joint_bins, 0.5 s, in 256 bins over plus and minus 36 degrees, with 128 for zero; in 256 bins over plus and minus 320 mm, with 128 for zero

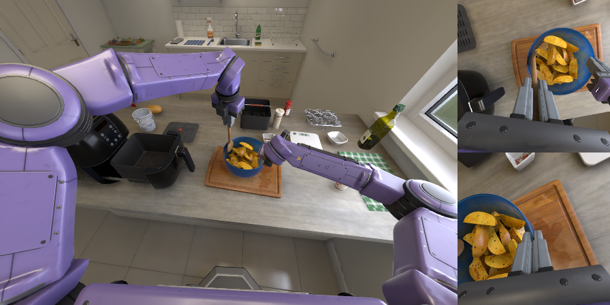R joints 79 45 95 110 22 94 62, 573 -148 119, 54 -5 -84, -33 -93 -16, 5. L joints 133 6 53 73 106 83 -4, 592 22 297, 27 -2 -96, -48 -87 -12, 11. Torso joints 826. Base. Head 2 48. Camera 129 3 641, 67 3 -74, 4 -100 0

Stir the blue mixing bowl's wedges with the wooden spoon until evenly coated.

128 129 128 129 128 127 128 8 136 134 132 147 133 139 132 0 128 128 128 128 128 128
